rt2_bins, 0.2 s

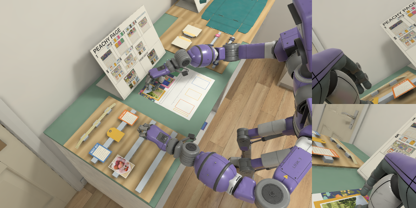R 715 -75 27, 31 33 -89, 86 31 41, 9, tips 15 29 124, 15 63 126, 6 44 75, -10 40 66. L 695 215 85, 65 -28 -71, -66 25 -71, 20, tips 15 -29 125, 24 -64 125, 6 -64 125, -10 -40 66. Base. Camera 581 652 947, 8 -56 -82, -99 -15 0

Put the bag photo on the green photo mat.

0 127 128 124 128 128 128 227 128 128 128 128 128 128 128 128 128 128 128 128 135 165 128 130 128 126 202 128 128 128 128 128 128 128 128 128 128 128 128 128 128 128
